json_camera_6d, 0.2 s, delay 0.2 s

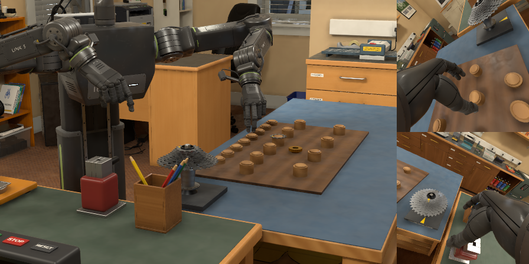R -186 -62 1433, 18 86 48, 82 14 -55, 48, tips 12 -2 105, 12 80 105, 5 37 62, -8 34 55, -18 32 50. L 143 -19 1768, 1 97 24, -10 -24 97, 62, tips 12 -3 105, 20 -77 106, 5 -77 105, -9 -34 56, -18 -33 50. Base. Camera 557, -1 -97 -26
{"right": {"position": [-0.186, -0.062, 1.433], "rotation": [0.543, -0.493, 0.680, 0.821, 0.143, -0.553], "gripper": 0.048, "thumb": [0.012, -0.002, 0.105], "index": [0.012, 0.080, 0.105], "middle": [0.005, 0.037, 0.062], "ring": [-0.008, 0.034, 0.055], "little": [-0.018, 0.032, 0.050]}, "left": {"position": [0.143, -0.019, 1.768], "rotation": [-0.995, 0.034, -0.090, -0.096, -0.237, 0.967], "gripper": 0.062, "thumb": [0.012, -0.003, 0.105], "index": [0.020, -0.077, 0.106], "middle": [0.005, -0.077, 0.105], "ring": [-0.009, -0.034, 0.056], "little": [-0.018, -0.033, 0.050]}, "base": [0.000, 0.000, 0.000]}

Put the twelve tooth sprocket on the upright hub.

{"right": {"position": [-0.186, -0.062, 1.433], "rotation": [0.544, -0.492, 0.680, 0.821, 0.143, -0.553], "gripper": 0.048, "thumb": [0.012, -0.002, 0.105], "index": [0.012, 0.080, 0.105], "middle": [0.005, 0.037, 0.062], "ring": [-0.008, 0.034, 0.055], "little": [-0.017, 0.033, 0.049]}, "left": {"position": [0.205, -0.024, 1.867], "rotation": [-0.970, 0.069, -0.234, -0.244, -0.229, 0.942], "gripper": 0.062, "thumb": [0.012, -0.002, 0.105], "index": [0.020, -0.077, 0.106], "middle": [0.005, -0.077, 0.104], "ring": [-0.008, -0.034, 0.056], "little": [-0.018, -0.033, 0.050]}, "base": [0.000, 0.000, 0.000]}
